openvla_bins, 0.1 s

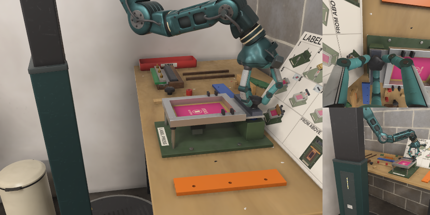R 248 -23 775, 5 93 38, -94 -8 32, 33, tips 0 -26 152, 21 12 152, -22 13 152. Base. Camera 412, -4 -92 -39

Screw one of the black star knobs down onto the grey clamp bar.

128 128 128 128 128 128 32 128 127 129 129 129 129 127 129 129 128 128 128
